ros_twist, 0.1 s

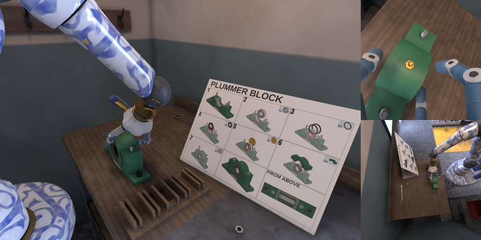R 444 -12 954, 17 63 -75, 96 -28 -2, 74, tips 0 -70 147, 28 17 146, -28 16 146. Base. Camera 51 -475 1292, 75 50 -43, 56 -83 1

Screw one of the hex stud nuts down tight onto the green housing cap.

twist: {linear: {x: 0.000, y: 0.000, z: 0.086}, angular: {x: 0.00, y: 0.00, z: 0.00}}
gripper: {position: 0.052}
thumb: {thumb_x: 0.000, thumb_y: 0.056, thumb_z: 0.001}
index: {index_x: -0.046, index_y: -0.026, index_z: -0.001}
middle: {middle_x: 0.040, middle_y: -0.029, middle_z: -0.001}
cmd_vel: {linear: {x: 0.000, y: 0.000}, angular: {z: 0.00}}
